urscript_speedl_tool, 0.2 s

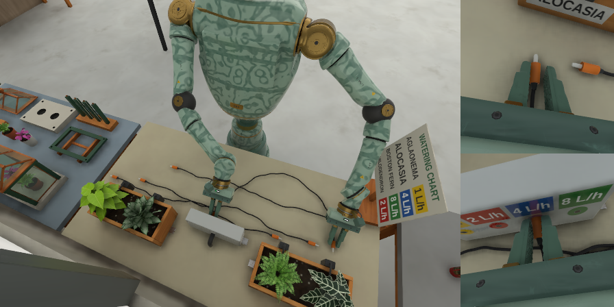R -104 848 263, -26 67 -70, -94 -1 34, 13. L 351 884 161, -29 66 -69, -93 -3 37, 18. Base. Camera 902, -4 84 54, 100 4 0

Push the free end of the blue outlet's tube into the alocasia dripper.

speedl(in_tool([0.000, 0.000, 0.000, 0.00, 0.00, 0.00]), a=5) # right
rq_move(255) # right
speedl(in_tool([-0.022, -0.003, 0.004, 0.00, -0.05, 0.00]), a=5) # left
rq_move(212) # left
set_base([0.000, 0.000, 0.00])
